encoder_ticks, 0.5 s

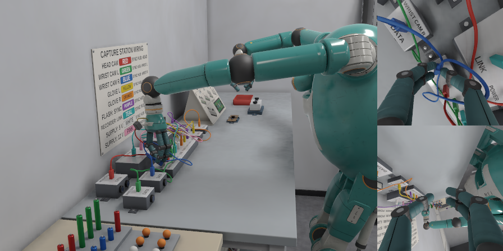R joints 67 91 -65 92 -33 77 16, 415 -308 1005, -12 74 -67, -97 7 25, 23, tips 0 -21 145, 12 19 147, -12 19 147. L joints 90 34 -89 26 -82 82 -25, 631 312 863, -6 12 -99, 82 -56 -12, 8, tips 0 8 145, 12 -14 147, -12 -18 148. Torso joints 474. Base. Camera 229 1506 1275, 23 -94 -24, -97 -23 -3
2812,3083,1314,3090,1669,2922,2229,23,0,-21,145,12,19,147,-12,19,147,3075,2439,1036,2340,1121,2986,1761,8,0,8,145,12,-14,147,-12,-18,148,474,0,0,2048

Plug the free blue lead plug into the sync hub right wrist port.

2812,3083,1314,3090,1669,2922,2229,23,0,-20,145,12,19,147,-12,20,147,3081,2459,1036,2376,1120,2990,1779,0,0,1,141,12,-6,144,-12,-20,147,474,0,0,2048
